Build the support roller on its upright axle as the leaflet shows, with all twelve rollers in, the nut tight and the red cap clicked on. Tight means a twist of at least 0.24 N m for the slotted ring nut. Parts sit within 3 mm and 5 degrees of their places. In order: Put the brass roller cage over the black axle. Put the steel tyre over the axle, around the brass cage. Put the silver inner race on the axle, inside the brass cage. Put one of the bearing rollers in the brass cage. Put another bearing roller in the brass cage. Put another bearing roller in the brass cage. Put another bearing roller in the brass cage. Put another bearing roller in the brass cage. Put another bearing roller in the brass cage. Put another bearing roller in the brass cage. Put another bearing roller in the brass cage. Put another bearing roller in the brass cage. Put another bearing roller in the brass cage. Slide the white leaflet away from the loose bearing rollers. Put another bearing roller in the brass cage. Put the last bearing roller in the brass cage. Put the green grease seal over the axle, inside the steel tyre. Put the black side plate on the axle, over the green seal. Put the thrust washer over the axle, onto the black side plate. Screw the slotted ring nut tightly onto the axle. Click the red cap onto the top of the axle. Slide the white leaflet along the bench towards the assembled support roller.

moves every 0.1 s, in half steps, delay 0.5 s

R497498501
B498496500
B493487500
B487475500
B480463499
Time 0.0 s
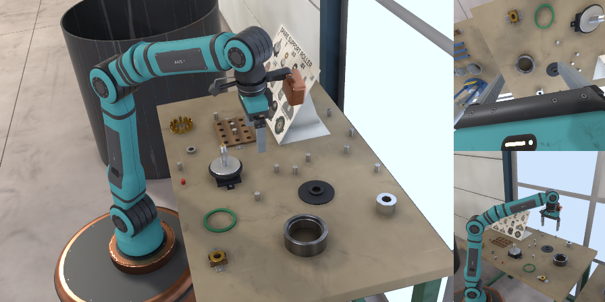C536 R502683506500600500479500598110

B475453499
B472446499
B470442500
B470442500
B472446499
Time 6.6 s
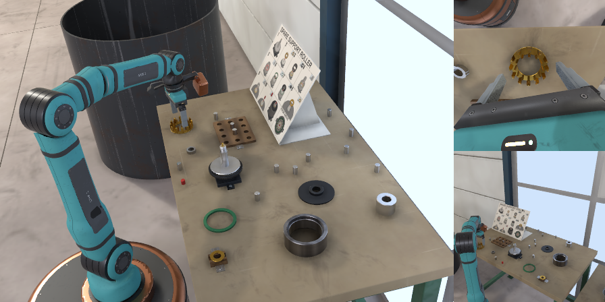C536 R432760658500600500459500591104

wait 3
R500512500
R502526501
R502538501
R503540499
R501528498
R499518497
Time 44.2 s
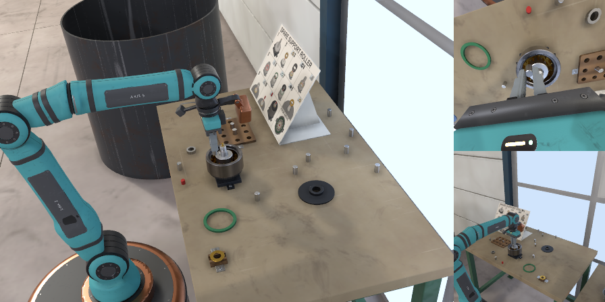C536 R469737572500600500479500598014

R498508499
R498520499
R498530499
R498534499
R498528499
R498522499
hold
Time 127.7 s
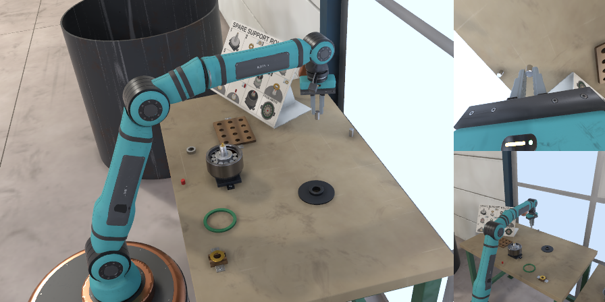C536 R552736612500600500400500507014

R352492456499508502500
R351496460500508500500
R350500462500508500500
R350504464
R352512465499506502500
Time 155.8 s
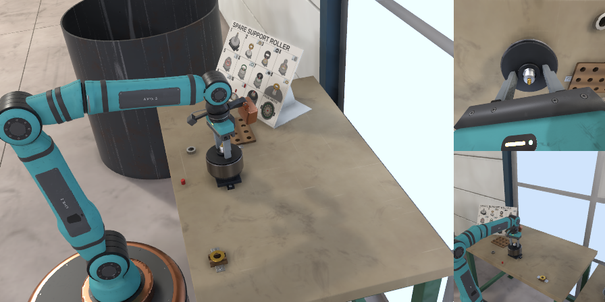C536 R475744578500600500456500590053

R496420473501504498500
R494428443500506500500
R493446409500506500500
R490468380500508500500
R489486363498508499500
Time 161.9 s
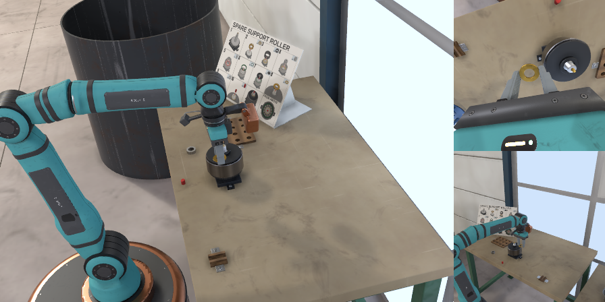C536 R474732557500600499480501598039

hold
R497508501
hold
hold
hold
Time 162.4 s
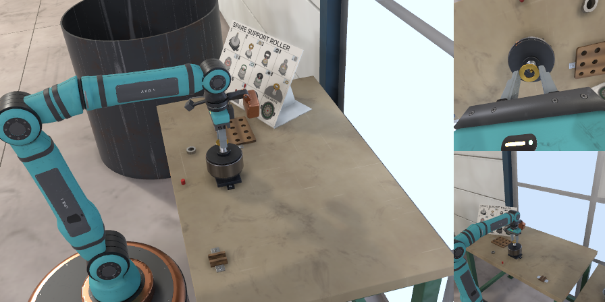C536 R475735578500600499479501598039

R498506499
R498514499
R498520499
R498522499
R498520499
R498516499
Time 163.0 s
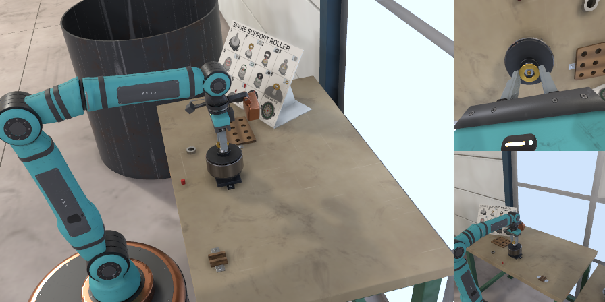C536 R475737578500600500480500598039

hold
hold
hold
R498498499500500500510
R498498499500500500508
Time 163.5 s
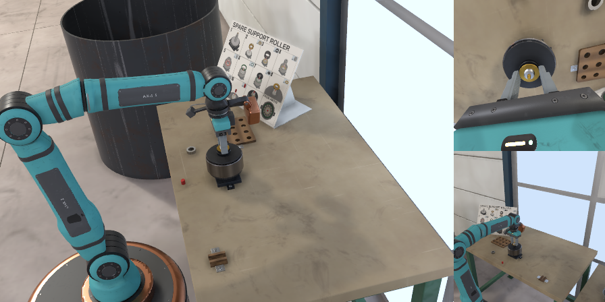C536 R475741578500600500480500598039

hold
hold
R497494501500498500500
R497468503500490500500
R494440506500482500500
R481418519500470500500
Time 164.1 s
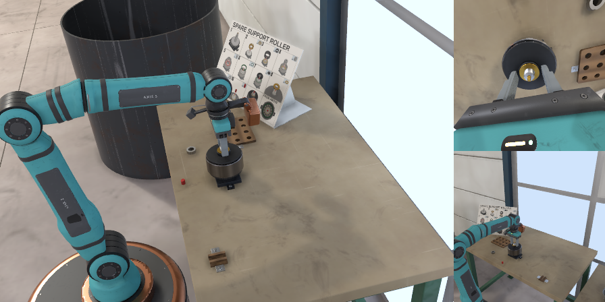C536 R475742578500600500480500598047

R467416535500464500500
R448444560500456500500
R436480578502454501500
R428522588502450501500
R426548589502450501500
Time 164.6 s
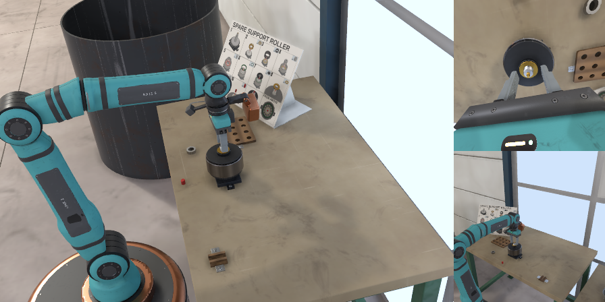C536 R475737579500600500474500597047

R426568587502450501500
R428578583502450501500
R433588581502450501500
R434592577502450501500
R440598572502450501500
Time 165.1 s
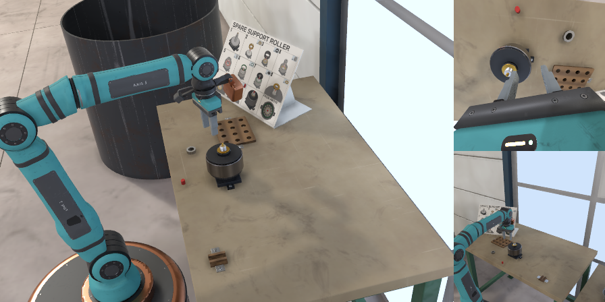C536 R465731592500600500447500585047

R443598567502450501500
R452592554502456501500
R463578540502464501500
R477552524502478501500
R488528511
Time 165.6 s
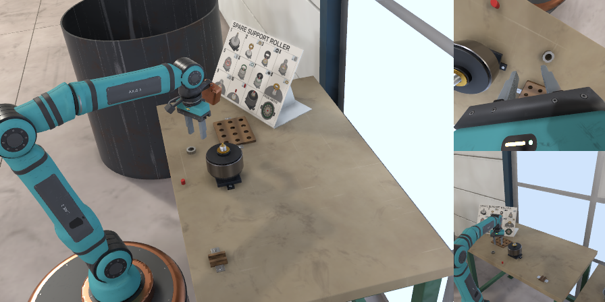C536 R452747607500600500422500562047

R495510503500496500500
R498502499500498500500
R498500499
hold
R498500499
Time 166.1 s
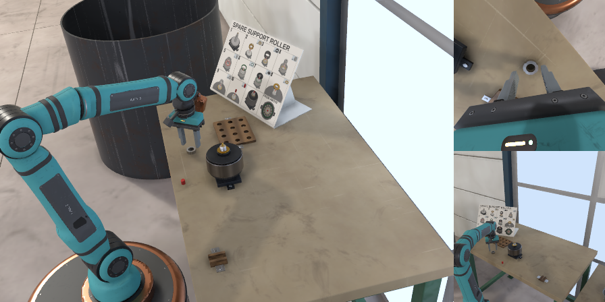C536 R444762617500600500408500540047

R498508499
R498520499
R498526499
R498526499
R498520499
hold
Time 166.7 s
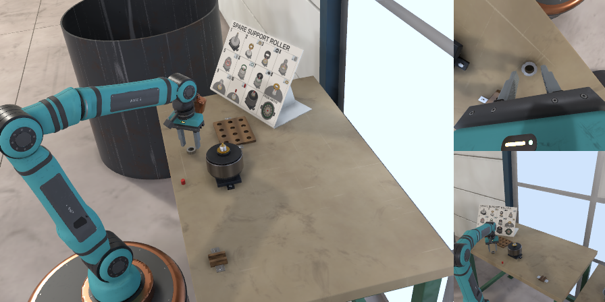C536 R444763617500600500408500539047

hold
hold
R498498499500500500460
R498498499500500500460
R498498499500500500466
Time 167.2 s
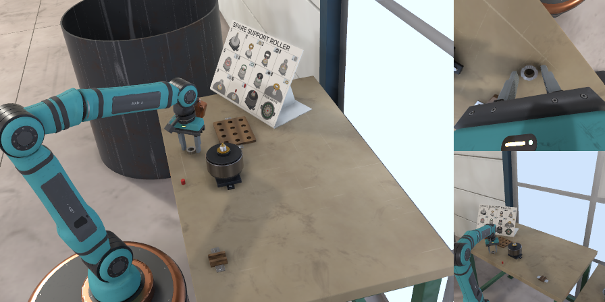C536 R444768617500600500408500539047

hold
R500494500
R501472496500494500500
R505444491500488500500
R517416476500480500500
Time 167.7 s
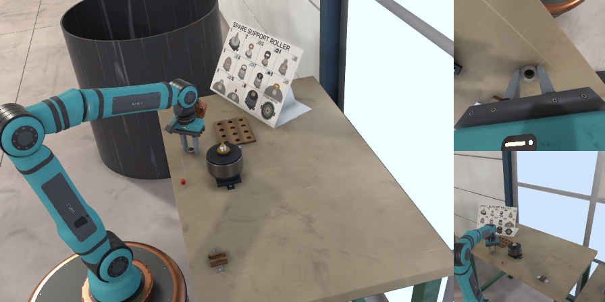C536 R444768617500600500408500539032

R528398461500472500500
R545394443500468500500
R553396431500464500500
R560404421500464500500
R564412416498464499500
R571420410498464499500
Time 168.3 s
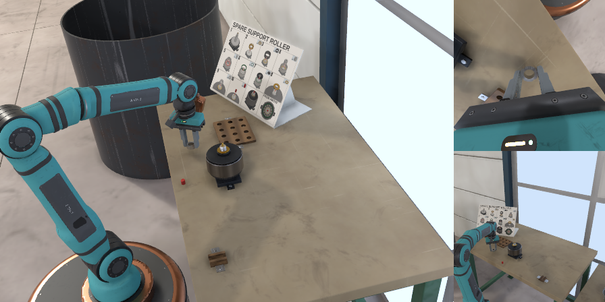C536 R445760615500600500405500533032

R574428407498464499500
R578438402498462499500
R578450402498464499500
R571472408498466499500
R560494421498472499500
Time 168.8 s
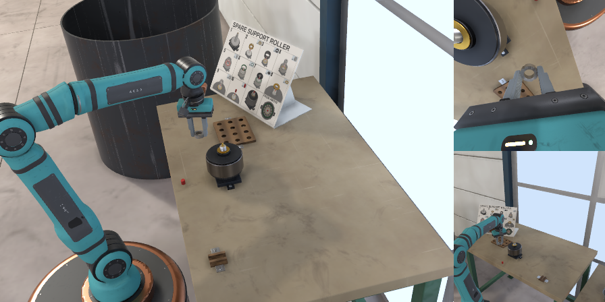C536 R456741602500600501400500509032

R541520446498480499500
R524536468498486499500
R509532486
hold
hold
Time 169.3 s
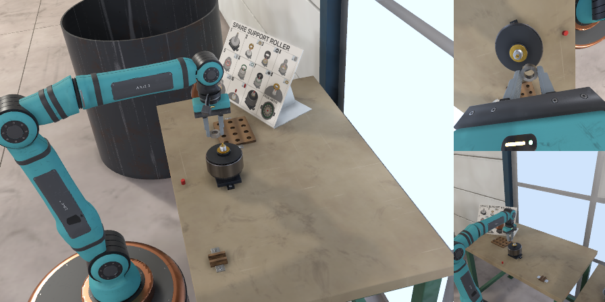C536 R471731584499600501401500485032

hold
hold
R498506499
R498514499
R498518499
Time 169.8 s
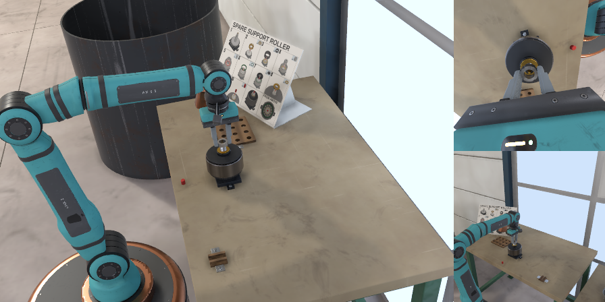C536 R475736579500600500403500477032

R498516499
R498510499
hold
hold
R500500500501546498500
R500500500501590498500
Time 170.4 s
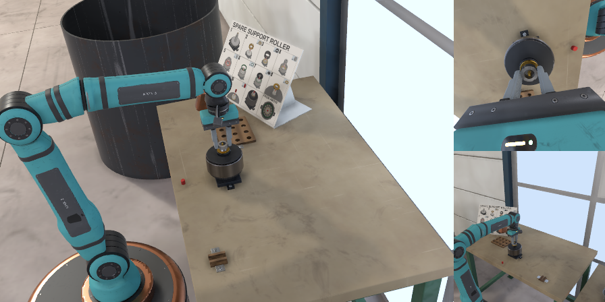C536 R475738578499600500403499477032

R500500500500630500500
R498500499500644500500
R498500499500650500500
R498500499500650500500
R498500499498650499500
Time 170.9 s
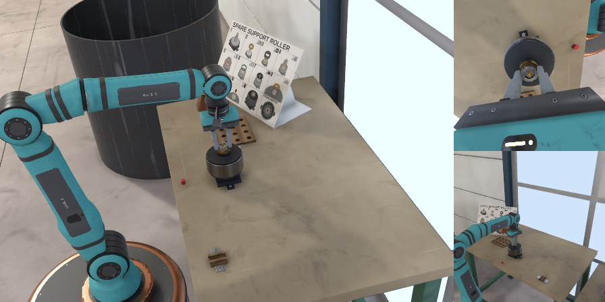C536 R475739579500600500401500487032

R498500499498650499500
R497500501500652500500
R497500501500652500500
R497500501500652500500
R497500501500650500500
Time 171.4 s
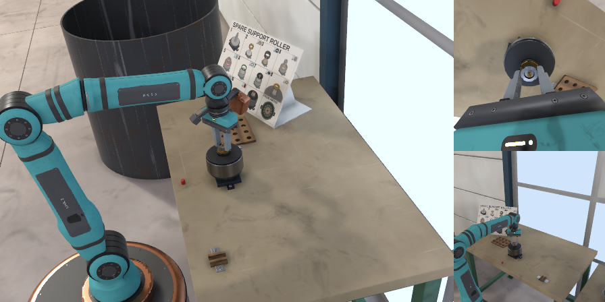C536 R475739578500600501432499574032

R497500501500650500500
R497500501500650500500
R497500501500650500500
R497500503499650502500
R497500503499652502500
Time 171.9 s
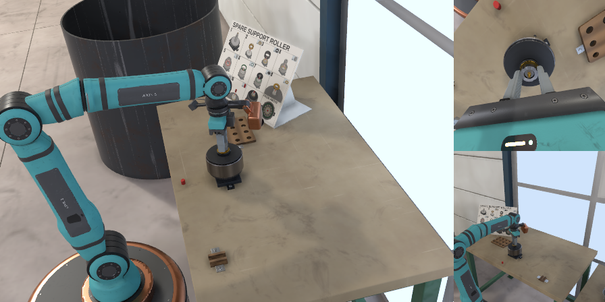C536 R475739578500600501527499596032

R499500504500652500500
R499500504500652500500
R499500504502650501500
R499500504502650501500
R499500504502642501500
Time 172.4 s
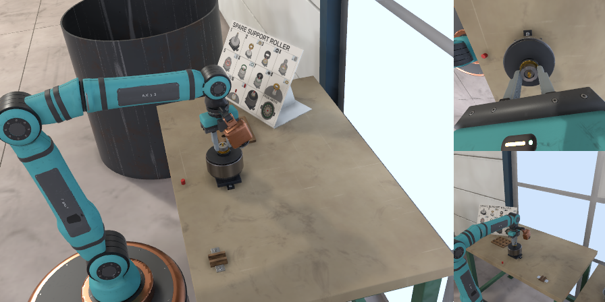C536 R475740578500600500596500528032

R499500502502606501500
hold
hold
hold
hold
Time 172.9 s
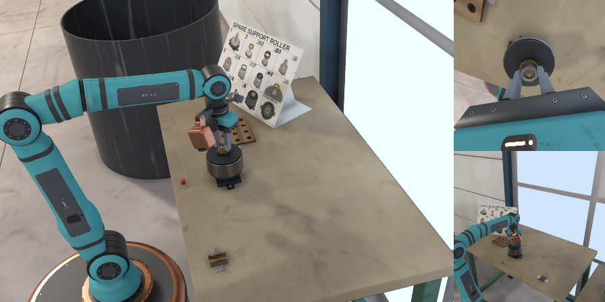C536 R475740578500600500574500433032

hold
R498498499500500500500
hold
hold
hold
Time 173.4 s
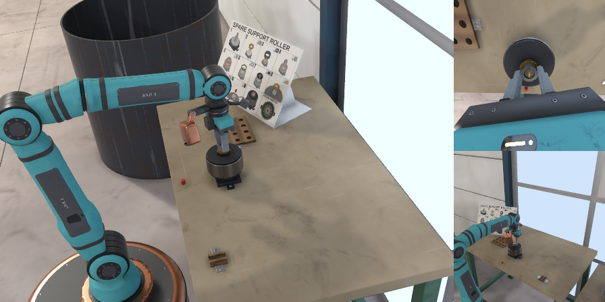C536 R475740578500600500545500411032

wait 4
R498498499500494500510
R500498500500456500509
R499500502502414501500
R499500502502378501500
R499498502500360500500
R498498499501352498500
R498498499501348498500
R498498499501348498500
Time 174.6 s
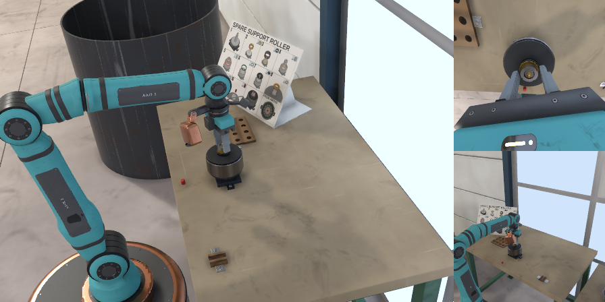C536 R475740578500600500554500416041

R498498499501348498500
R498498499500348500500
R498498499500348500500
R498498499500348500500
R498498499501348498500
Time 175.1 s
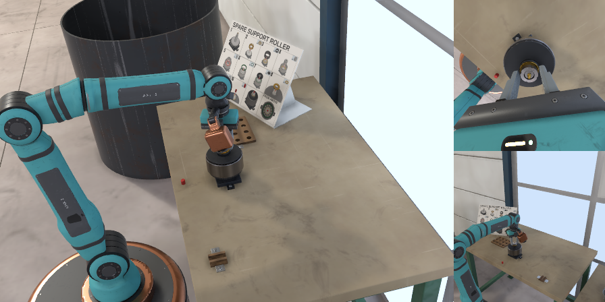C536 R475740578500600500600500495041

R498498499501348498500
R498498499501348498500
R498498499500348500500
R498498499500348500500
R498498499500348500500
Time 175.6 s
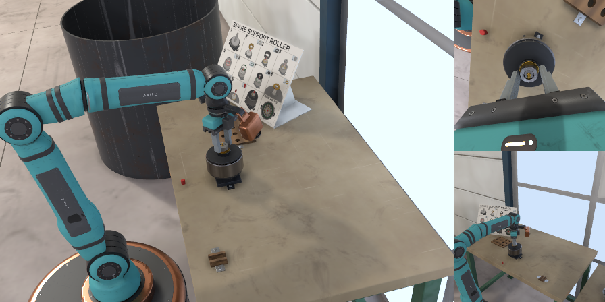C536 R475740578499600500556500583041

R498498499502348501500
R498498499502348501500
R498498499502348501500
R498498499500348500500
R498498499500348500500
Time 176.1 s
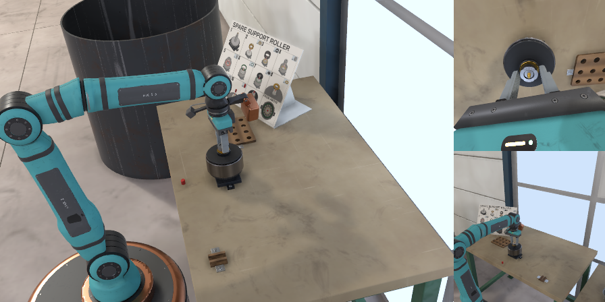C536 R475740579500600500458500591041

R498498499500348500500
R498498499500348500500
R498498499500348500500
R498498499500348500500
R498498499500348500500
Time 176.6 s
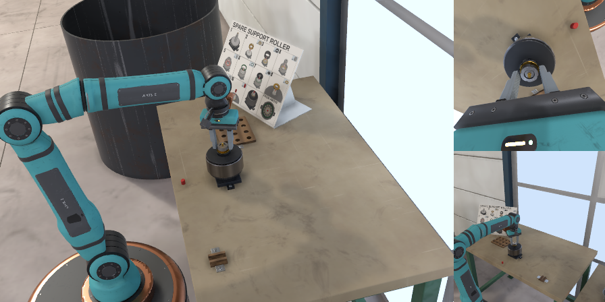C536 R475740579500600500401500511041

R498498499500352500500
R498498499498388499500
hold
hold
R498498499500492500500
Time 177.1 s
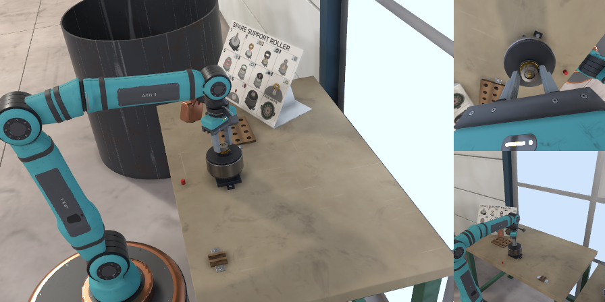C536 R475740578500600501439501421041

hold
hold
hold
R498498499500546500460
R498498499500592500500
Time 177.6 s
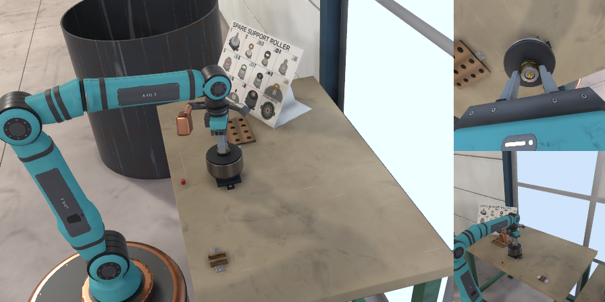C536 R475740578500600500494500400041

R498498499500630500500
R497498501500646500500
R497498501500650500500
R497498501500652500500
R497498501500652500500
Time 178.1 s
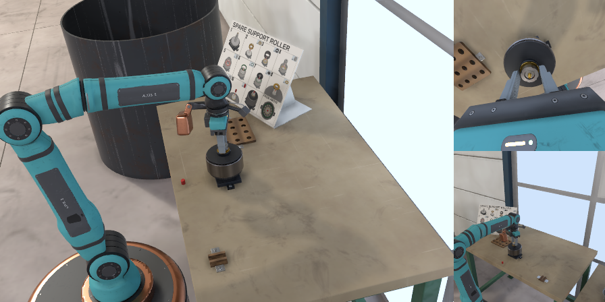C536 R475740578500600500485500401033

R499498502500652500500
R499498502500652500500
R499498502500652500500
R499498502502652501500
R499498502501652498500
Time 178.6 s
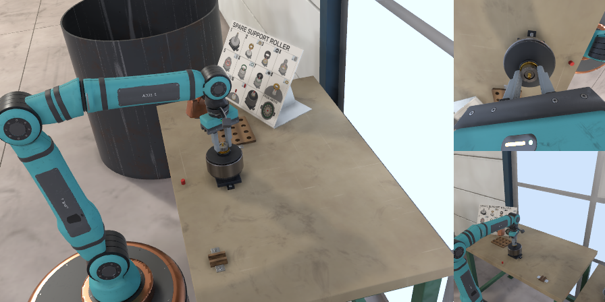C536 R475740578500600500410500457032

R499498502501652498500
R499498502501652498500
R499498502501652498500
R499498502501652498500
R499498502501652498500
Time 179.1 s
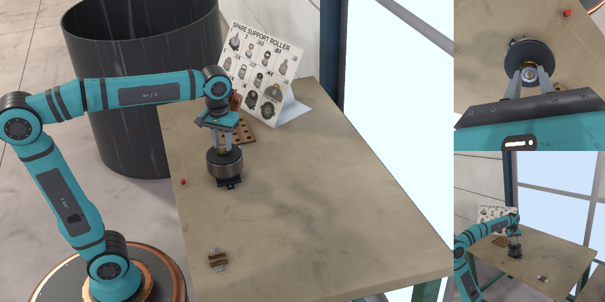C536 R475740578500600500416500555032

R499498502501654498500
R499498502501654498500
R500498500500652500500
R500498500500652500500
R500498500500652500500
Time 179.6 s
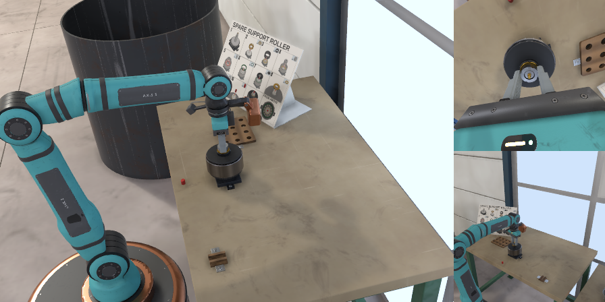C536 R475740578500600500504500600032

R500498500500652500500
R500498500500652500500
R500498500500652500500
R500498500500652500500
R499498502500652500500
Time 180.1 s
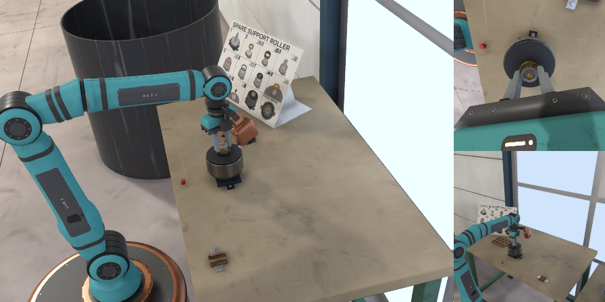C536 R475740578500600500588500548032

R497498501500644500500
R497498501500606500500
R498498499500562500500
hold
hold
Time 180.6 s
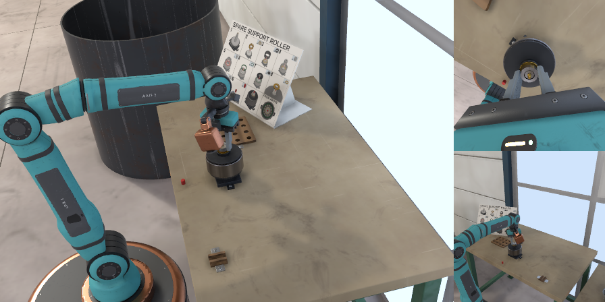C536 R475740578500600500586500450032

hold
hold
R497498501500456500510
R497498501500410500509
R497498501500370500500
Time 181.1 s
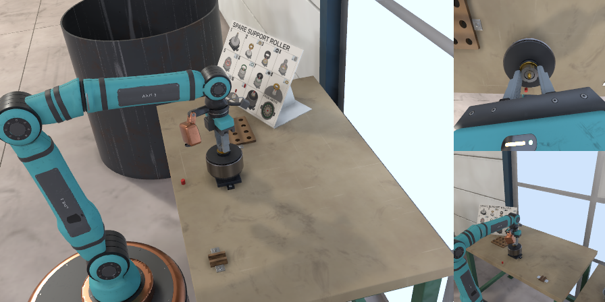C536 R475740578500600500546500411032

R498498499500354500500
R498498499500350500500
R498498499498348499500
R498498499499348497500
R498498499501348498500
R498498499500348500500
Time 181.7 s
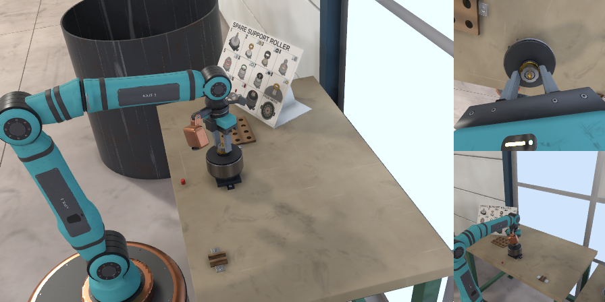C536 R475740579500600500573500432041

R498498499500348500500
R498498499500348500500
R498496499501348498500
R498496499501348498500
R498498499501348498500
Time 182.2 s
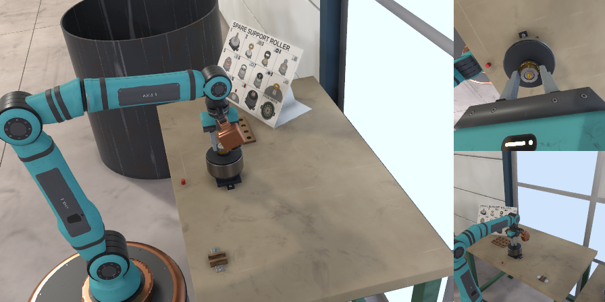C536 R475740579500600500596500527041

R498498499500348500500
R498498499500348500500
R498498499500348500500
R498498499502348501500
R498498499502348501500
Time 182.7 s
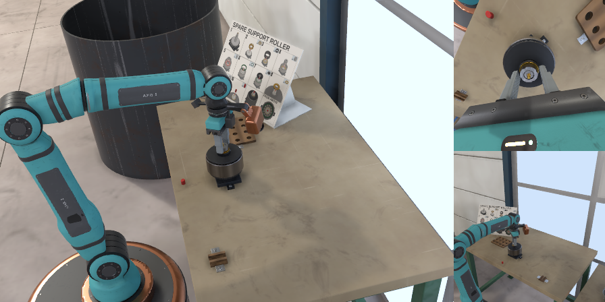C536 R475740579500600500526500596041

R498498499500348500500
R498498499500348500500
R498498499500348500500
R498498499500348500500
R498498499500348500500
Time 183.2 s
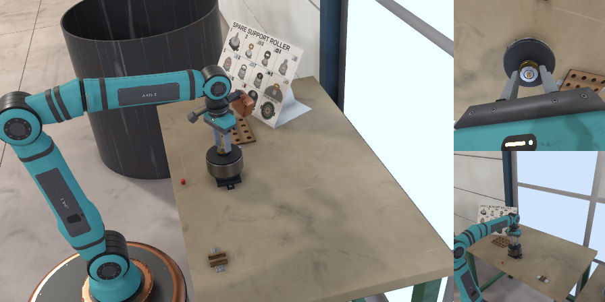C536 R475740579500600500431500572041

R498498499500348500500
R498498499500348500500
R500498500500348500500
R500498500498356499500
R498498499498394499500
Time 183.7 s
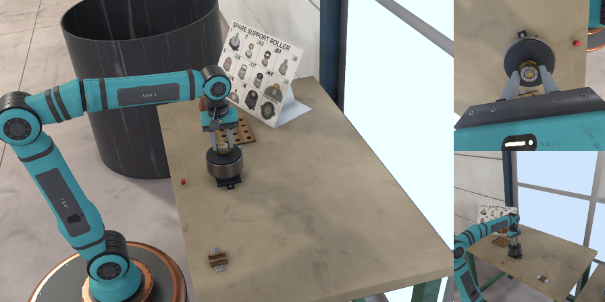C536 R475740579500600500402500478041

R498498499498438499500
hold
hold
hold
hold
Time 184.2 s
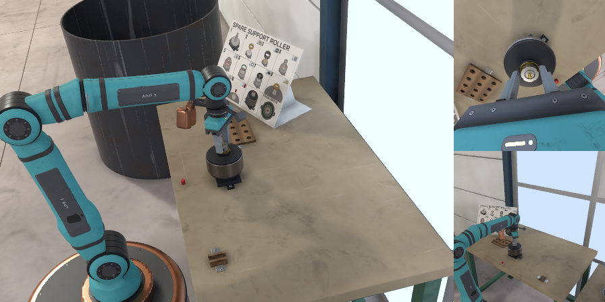C536 R475740579500600501468501405041

R498498499500546500460
R498498499500592500460
R497498501500630500467
R497498501502646501500
R497498501502652501500
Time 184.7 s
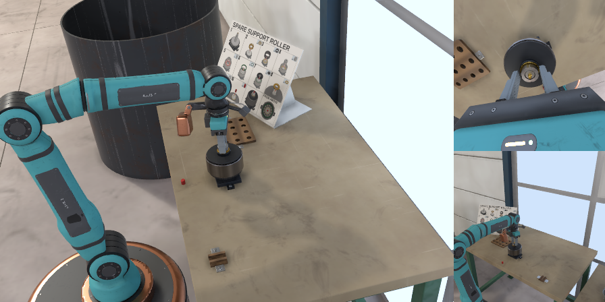C536 R475740579500600500495500400041

R497498501502654501500
R497498501500652500500
R499498502500652500500
R499498502500652500500
R499498502501652498500
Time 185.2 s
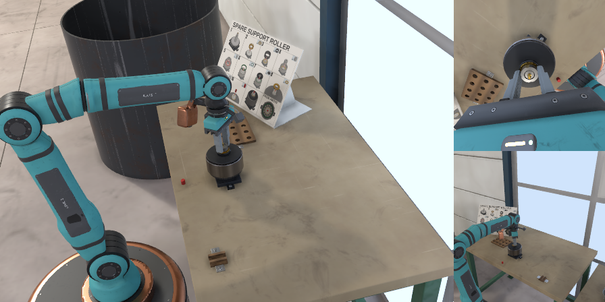C536 R475740578500600500443500418033

R499498502501654498500
R499498502501654498500
R499498502501654498500
R499498502501652498500
R499498502501652498500
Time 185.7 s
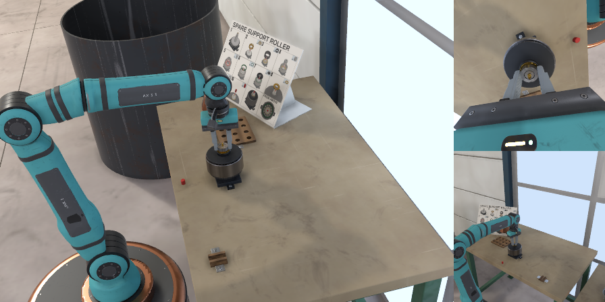C536 R475740578500600500400500507033

R499498502501652498500
R499498502501652498500
R499498502500654500500
R500498500500654500500
R500498500500654500500
